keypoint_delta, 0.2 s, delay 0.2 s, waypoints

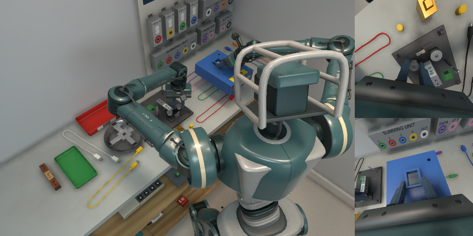R 192 823 1043, -47 71 52, 73 -1 68, 41. L -15 938 881, 0 100 0, -100 0 -2, 24. Base. Camera 1003, -2 76 65, 100 2 0

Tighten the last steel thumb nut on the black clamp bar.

R501500501505499504490500492 L500500499490499502512499500 B500500500
